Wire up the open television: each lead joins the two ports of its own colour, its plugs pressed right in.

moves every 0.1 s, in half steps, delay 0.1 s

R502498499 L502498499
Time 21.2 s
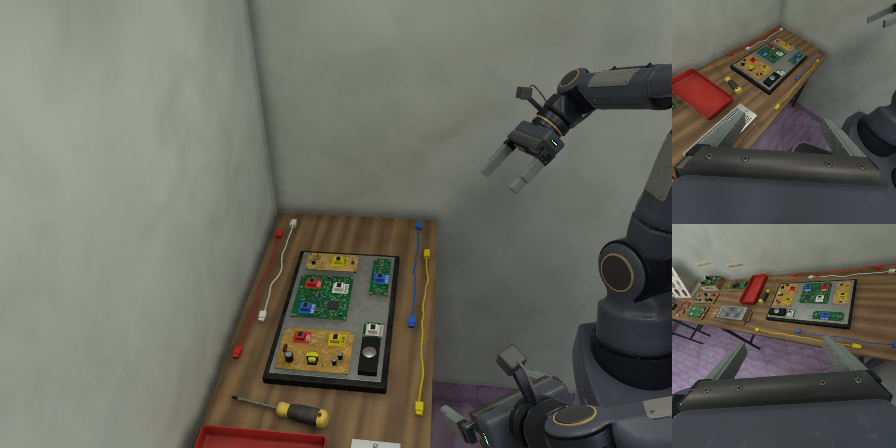C537 R567669500430562464477528593110e631600454 L537673378478561576592487537110e621605324

R502494499 L502494499
R503482500e500482500 L503482500e500482500
R501464502e498464501 L503464500e500464500
R501452502e500456500 L503452500e500456500
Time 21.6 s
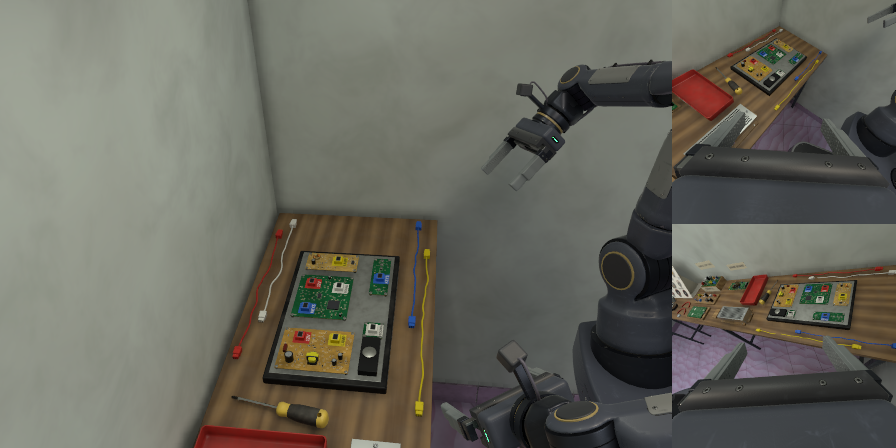C537 R567666500430562464477528593110e631599454 L537670378478561576592487537110e621604324

R502446499e502458496 L500446500e503456500
R502450499e502458496 L501450502e503458500
R503456500e500458500 L503456500e500458500
R503460500e500458503 L502460499e500458500
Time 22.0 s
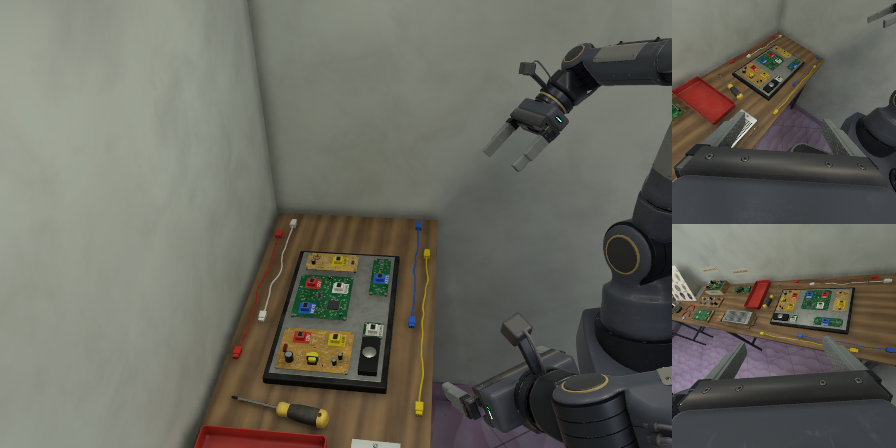C537 R567656500430562464477528593110e631590453 L537660378478561576592487537110e622595324

R502460499e501458502 L502460499e500458500
R502468499e498458504 L502466499e494458500
R502484499e497470505 L503482500e494472500
hold
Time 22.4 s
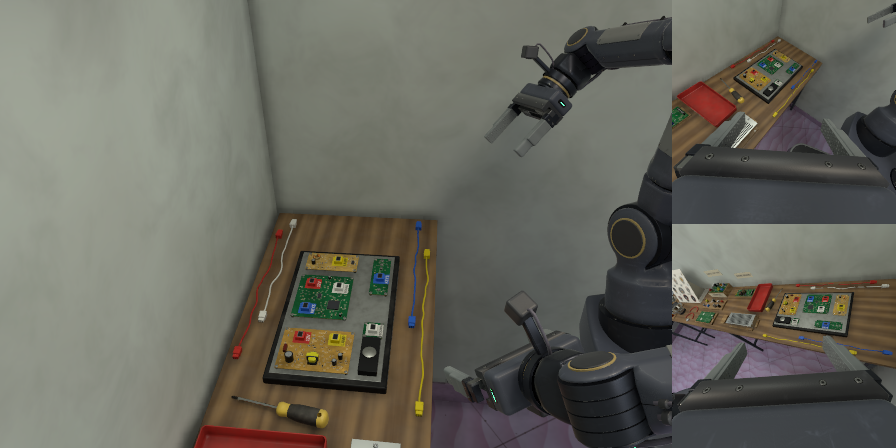C537 R567648500430562464477528593110e631581454 L537652378478561576592487537110e621586324

hold
hold
R503496500 L502498499
hold
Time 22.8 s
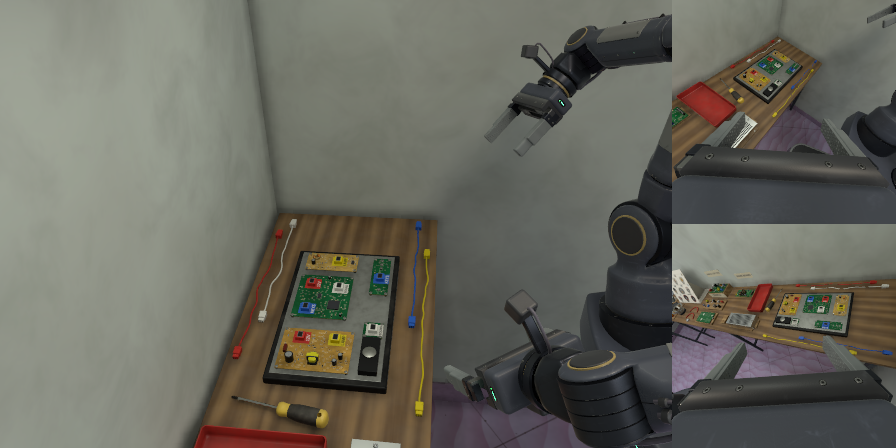C537 R567648500430562464477528593110e631579454 L537652378478561576592487537110e621584324

B504496500
B513486500
B523475500
B532466500
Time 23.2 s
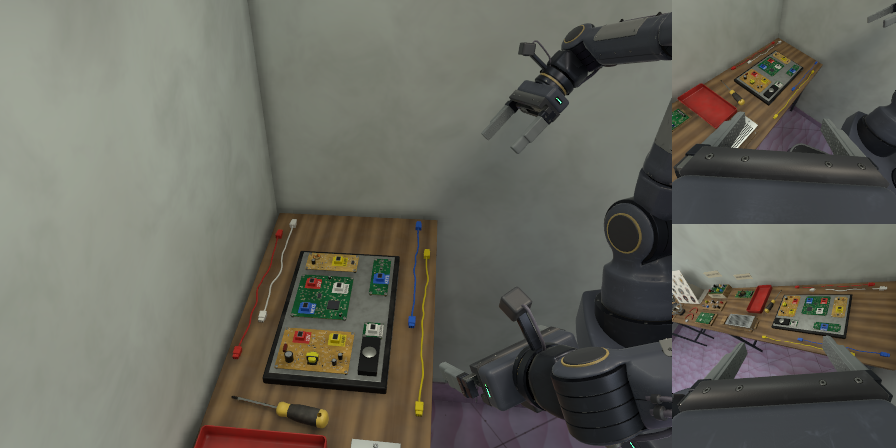C537 R564648503430562465477528593110e629579456 L534652380477561576592487537110e618584326

B538460500
B541457500
B539458500
B536462500
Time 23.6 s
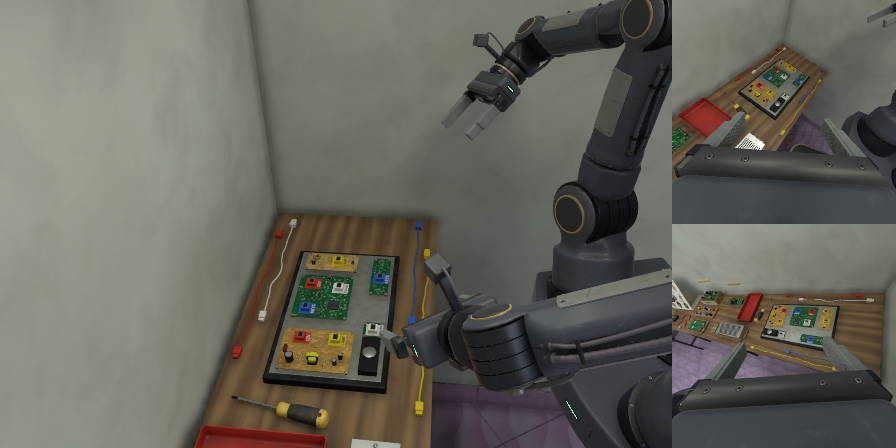C537 R545648519430562464478528593110e612579470 L515653396478561576592487537110e602584340

B529469500
B519480500
B508491500
hold
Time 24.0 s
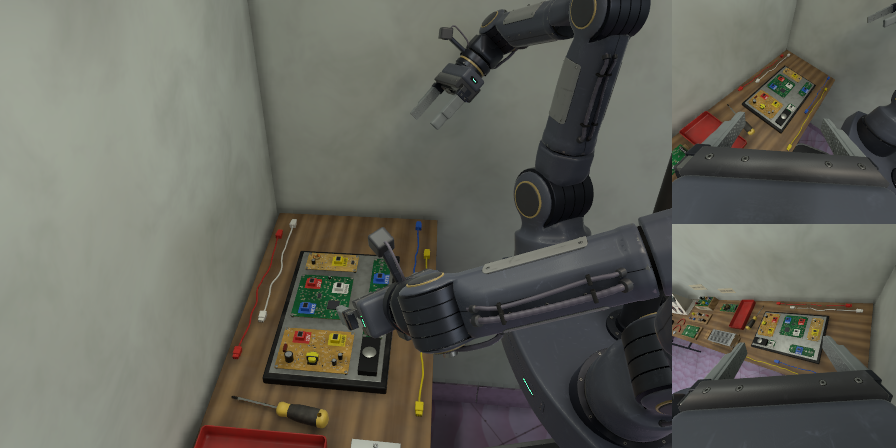C537 R533649530430562464477529593110e598579482 L503653407478562576592487537110e588584352

hold
hold
hold
hold
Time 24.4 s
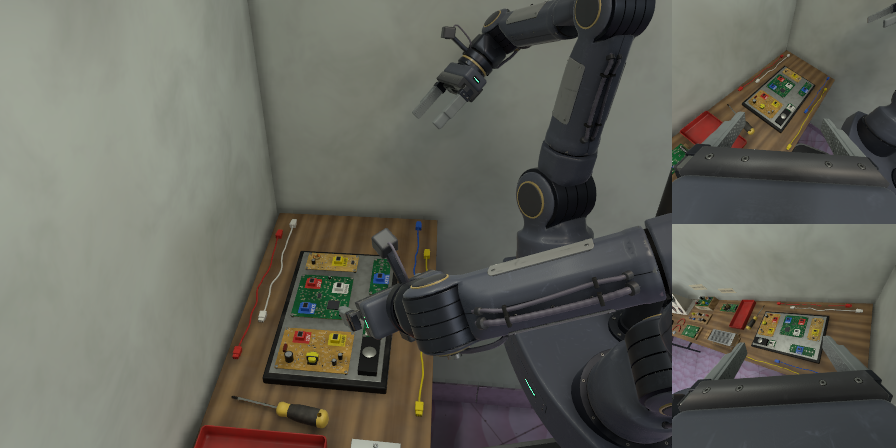C537 R534648529430562464477528593110e598579483 L504652406478561576592487537110e588584352

hold
hold
R498494501504498502460
R494488502508494503460
R490482506514488504460
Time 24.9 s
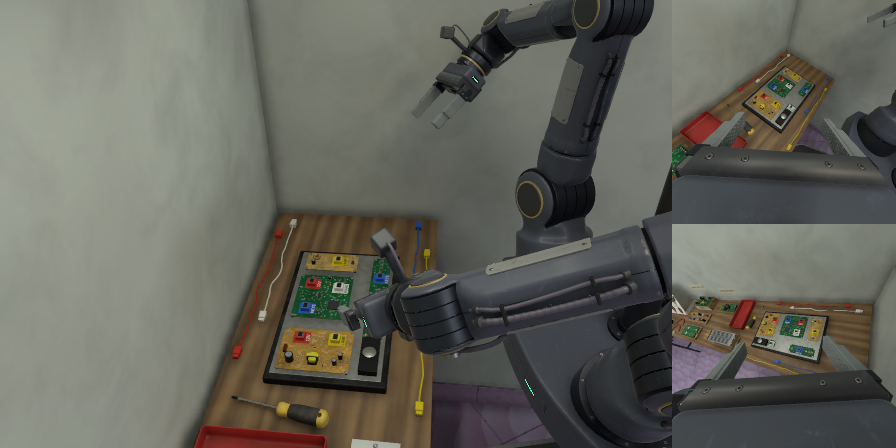C537 R533648529430562465477527593110e598579483 L504652406478561576592487537110e587584352

R485478507521484506500
R478476508525480508500
R475476508528476511460
R473482505528476511460
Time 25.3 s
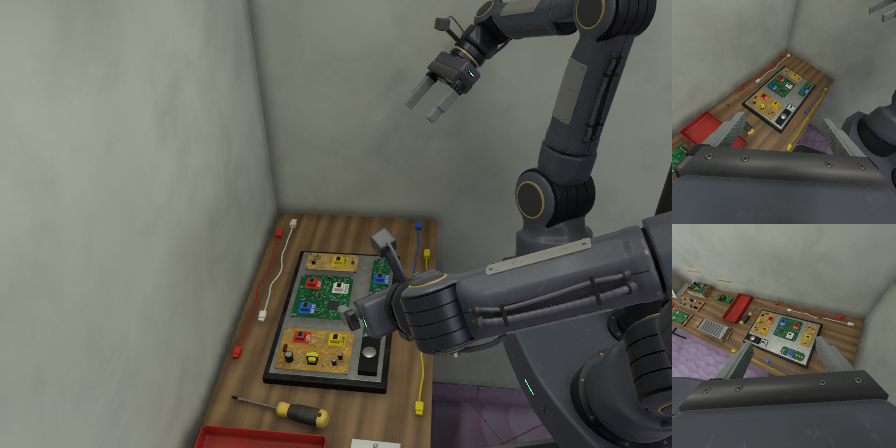C537 R530644530432564466465513593083e599579483 L504652406478561576592487537110e587584352

R470486502529476509460
R469492498528476508474
R465494496528476508500
R465498493528474508500
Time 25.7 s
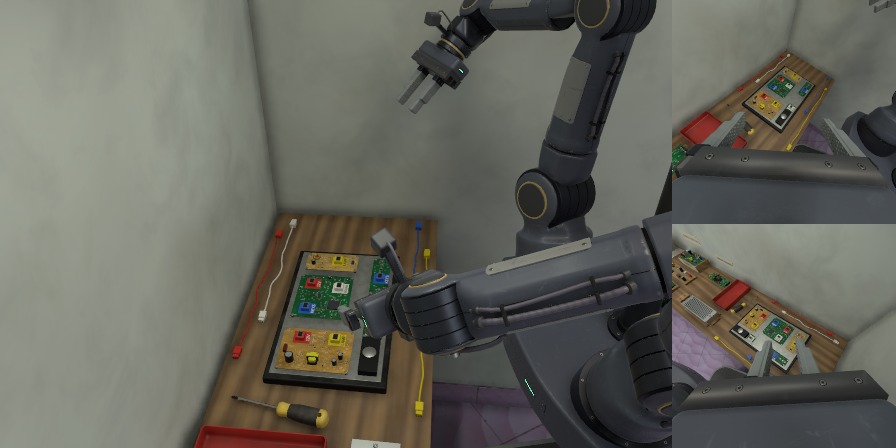C537 R523641531433567467449492586028e599580485 L504652406478561576592487537110e587584352

R467498492529474509500
R467500489526474509500
R466502487526474509500
R466502487526474509500
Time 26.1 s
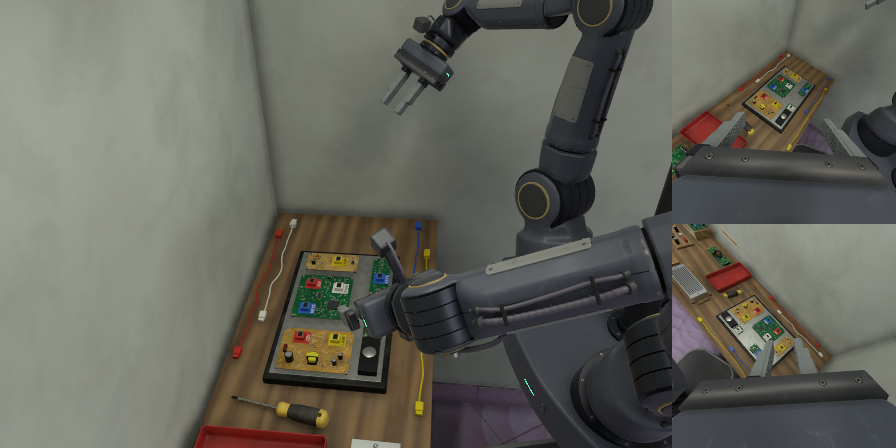C537 R515641529436570468435472571029e600580488 L504652406478561576592487537110e587584352

R466502487528472508500
R467502486526472506500
R466502485525472508500
R466504485525472508500
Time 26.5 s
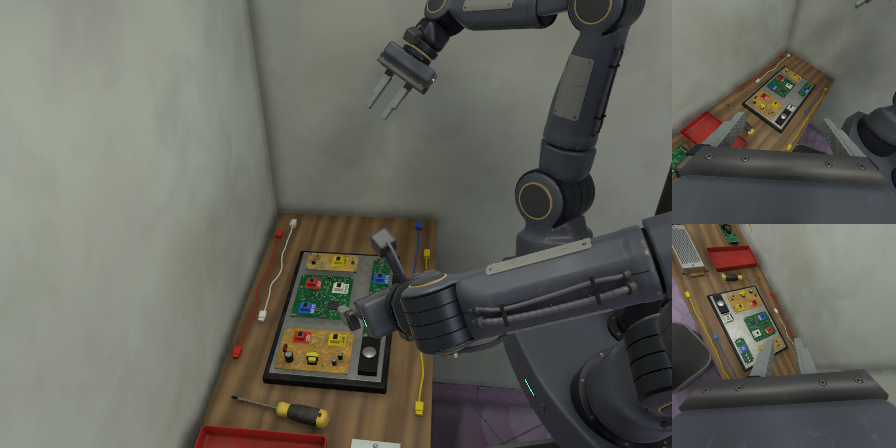C537 R507642527438572469424456549029e599580492 L504652406478561576592487537110e587584352

R464504486525472508500
R464504486525472508500
R467504486525472508500
R467506483525472508500
